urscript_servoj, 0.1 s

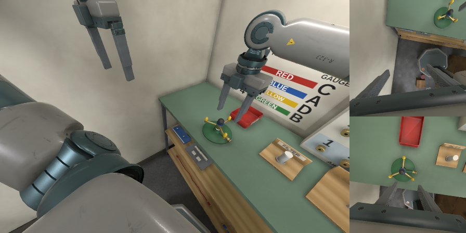R joints 103 2 -80 93 -76 100 -69, 505 109 183, 0 0 -100, -30 -95 0, 70. L joints 27 126 5 123 136 -98 29, 289 449 326, 0 0 -100, 0 -100 0, 128. Torso joints 581. Base. Camera 116 55 490, 55 46 -70, 64 -77 0
servoj([1.8005, 0.0422, -1.3976, 1.6220, -1.3291, 1.7371, -1.2126]) # right
rq_move(116) # right
servoj([0.4662, 2.1904, 0.0789, 2.1436, 2.3700, -1.7146, 0.5059]) # left
rq_move(0) # left
set_torso([0.581])
set_base([0.000, 0.000, 0.0000])

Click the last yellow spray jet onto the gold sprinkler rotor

servoj([1.8072, 0.0371, -1.3934, 1.6093, -1.3259, 1.7415, -1.2178]) # right
set_base([0.000, 0.000, 0.0002])
